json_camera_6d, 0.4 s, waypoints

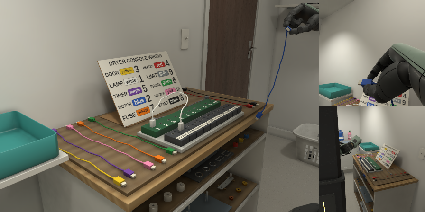R 467 -281 932, -78 58 -25, -61 -79 8, 3, tips 21 40 148, 22 71 150, 8 55 75, -14 52 67. Base. Camera 1267, 0 -95 -32
{"arm": {"position": [0.467, -0.281, 0.932], "rotation": [0.155, -0.216, -0.964, -0.610, -0.788, 0.079], "gripper": 0.003, "thumb": [0.021, 0.040, 0.148], "index": [0.022, 0.071, 0.150], "middle": [0.008, 0.055, 0.075], "ring": [-0.014, 0.052, 0.067]}, "base": [0.000, 0.000, 0.000]}

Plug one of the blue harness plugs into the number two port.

{"arm": {"position": [0.467, -0.282, 0.932], "rotation": [0.154, -0.218, -0.964, -0.611, -0.788, 0.081], "gripper": 0.000, "thumb": [0.023, 0.054, 0.144], "index": [0.023, 0.058, 0.146], "middle": [0.008, 0.054, 0.075], "ring": [-0.014, 0.051, 0.067]}, "base": [0.000, 0.000, 0.000]}
